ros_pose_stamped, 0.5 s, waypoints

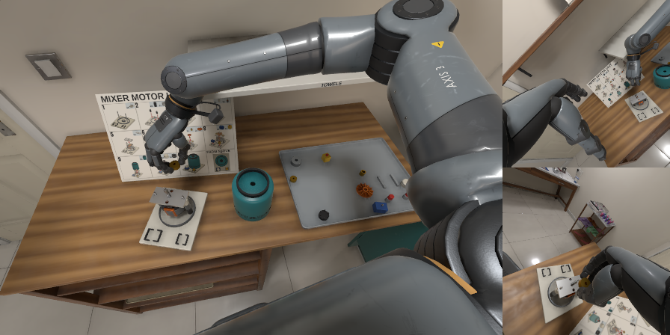R 505 38 1145, 0 -1 -100, -24 97 -1, 16, tips 17 31 123, 25 64 125, 6 63 124, -14 43 56. L 390 328 1487, 0 1 -100, -94 34 0, 96, tips 17 13 122, 29 -106 123, 6 -107 125, -18 -107 121. Base. Head -20 54. Camera 120 -25 1590, 56 -20 -80, -34 -94 0
right_pose: {position: {x: 0.5046, y: 0.0384, z: 1.1450}, orientation: {x: 0.122, y: -0.992, z: 0.003, w: 0.002}}
right_gripper: {position: 0.0162}
right_thumb: {thumb_x: 0.0167, thumb_y: 0.0308, thumb_z: 0.1231}
right_index: {index_x: 0.0250, index_y: 0.0636, index_z: 0.1246}
right_middle: {middle_x: 0.0056, middle_y: 0.0633, middle_z: 0.1243}
right_ring: {ring_x: -0.0136, ring_y: 0.0428, ring_z: 0.0563}
left_pose: {position: {x: 0.3898, y: 0.3282, z: 1.4866}, orientation: {x: -0.572, y: 0.820, z: 0.003, w: 0.003}}
left_gripper: {position: 0.0960}
left_thumb: {thumb_x: 0.0169, thumb_y: 0.0127, thumb_z: 0.1219}
left_index: {index_x: 0.0291, index_y: -0.1060, index_z: 0.1235}
left_middle: {middle_x: 0.0056, middle_y: -0.1069, middle_z: 0.1246}
left_ring: {ring_x: -0.0180, ring_y: -0.1070, ring_z: 0.1210}
base: {forward: 0.0000, left: 0.0000, turn_left: 0.000}
head: {pan: -0.343, tilt: 0.935}

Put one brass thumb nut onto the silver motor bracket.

right_pose: {position: {x: 0.5293, y: 0.1114, z: 1.1043}, orientation: {x: 0.301, y: -0.954, z: 0.002, w: -0.001}}
right_gripper: {position: 0.0015}
right_thumb: {thumb_x: 0.0179, thumb_y: 0.0465, thumb_z: 0.1182}
right_index: {index_x: 0.0240, index_y: 0.0556, index_z: 0.1224}
right_middle: {middle_x: 0.0056, middle_y: 0.0553, middle_z: 0.1212}
right_ring: {ring_x: -0.0135, ring_y: 0.0428, ring_z: 0.0562}
left_pose: {position: {x: 0.3898, y: 0.3283, z: 1.4865}, orientation: {x: -0.572, y: 0.820, z: 0.003, w: 0.003}}
base: {forward: -0.0001, left: 0.0000, turn_left: 0.000}
